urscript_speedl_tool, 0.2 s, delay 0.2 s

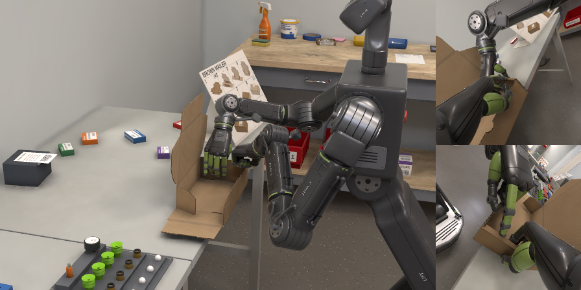R 25 822 1857, -2 100 1, -24 0 -97, 5, tips 16 30 123, 22 49 125, 5 50 125, -12 50 121, -28 90 109. L 98 791 1782, -12 98 17, 56 21 -80, 0, tips 33 -78 95, 30 -120 117, 5 -40 64, -10 -38 59, -22 -37 54. Base. Camera 1704, 0 36 93, 100 -1 0

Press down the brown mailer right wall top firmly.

speedl(in_tool([-0.001, -0.003, 0.001, 0.00, 0.00, 0.00]), a=5) # right
rq_move(255) # right
set_thumb([0.000, 0.000, 0.000]) # right
set_index([0.000, 0.000, 0.000]) # right
set_middle([0.000, 0.000, 0.000]) # right
set_ring([0.000, 0.000, 0.000]) # right
set_little([0.000, 0.000, 0.000]) # right
speedl(in_tool([-0.003, 0.007, 0.005, -0.10, 0.00, -0.02]), a=5) # left
rq_move(255) # left
set_thumb([0.000, 0.000, 0.000]) # left
set_index([0.001, 0.015, 0.001]) # left
set_middle([0.000, 0.000, 0.000]) # left
set_ring([0.000, 0.000, 0.000]) # left
set_little([0.000, 0.000, 0.000]) # left
set_base([0.000, 0.000, 0.00])
